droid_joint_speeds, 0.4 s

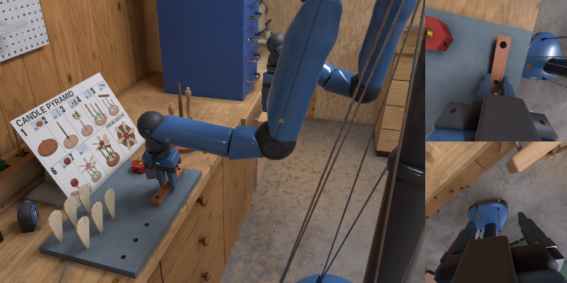R joints -6 1 113 0 -114 6, 426 -177 131, 0 0 -100, 0 -100 0, 94. L joints 26 5 92 15 -97 -90, 451 330 44, 10 -23 -97, -91 -41 0, 25. Torso joints 836. Base. Camera -293 913 692, 60 -63 -48, -73 -68 -3

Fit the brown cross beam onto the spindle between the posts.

[0.00, 0.00, -0.01, 0.00, 0.00, 0.00, 0.00, -0.30, 0.11, 0.29, 0.01, -0.31, 0.39, 1.00, 0.000, 0.000, 0.000, 0.000]
